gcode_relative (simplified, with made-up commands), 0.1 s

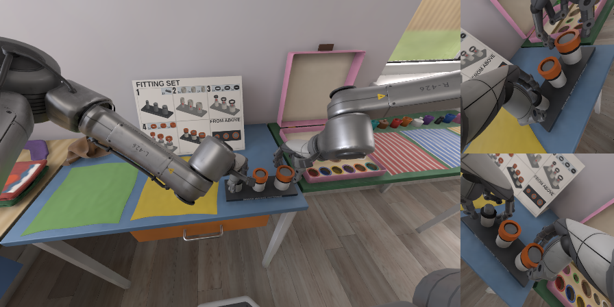R 476 -242 841, 0 0 -100, 97 24 0, 60, tips 12 13 134, 26 89 135, 7 89 136, -11 44 71. L 481 -84 801, 0 0 -100, -85 53 0, 41, tips 14 -22 134, 26 -79 135, 7 -79 135, -11 -45 65. Base. Head -8 42. Camera 137 -13 1250, 73 -10 -67, -14 -99 0

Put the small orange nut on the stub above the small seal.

T2 G91 G1 X0.0 Y0.0 Z0.0 A0.0 B0.0 C0.0 S49.8
T2 M100 (ring) 0.0 0.3 1.3
